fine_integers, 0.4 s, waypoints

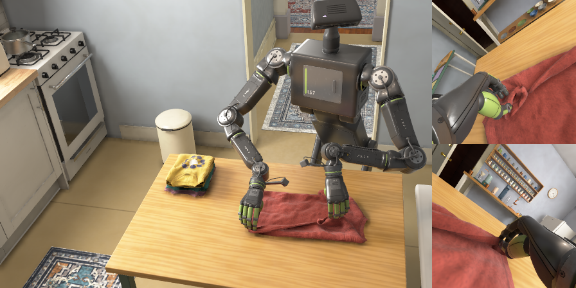R 625 -41 28, 57 15 -81, 78 22 59, 0, tips 18 48 121, 22 59 126, 4 54 124, -12 51 122, -27 54 109. L 465 194 61, -1 0 -100, -84 -54 1, 18, tips 15 -30 124, 21 -63 125, 4 -64 125, -13 -64 122, -28 -66 109. Base. Camera 1804 674 1352, -67 -48 -56, -53 84 -9
62534,-4120,2775,16117,21336,6828,0,1768,4750,12067,2215,5917,12585,399,5413,12442,-1219,5147,12192,-2740,5360,10880,46461,19385,6129,27530,-15130,-163,1811,1505,-3021,12449,2106,-6308,12500,401,-6357,12527,-1285,-6421,12196,-2771,-6617,10886,0,0,0

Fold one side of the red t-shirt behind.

62516,-4096,2733,16117,21340,6830,0,1875,6377,11247,1964,4365,11936,481,4941,12225,-1220,5141,12193,-2737,5355,10881,46501,19147,5484,28061,-13842,-69,1821,1516,-3023,12453,2104,-6327,12505,398,-6421,12454,-1287,-6414,12199,-2754,-6645,10882,-4,15,-2
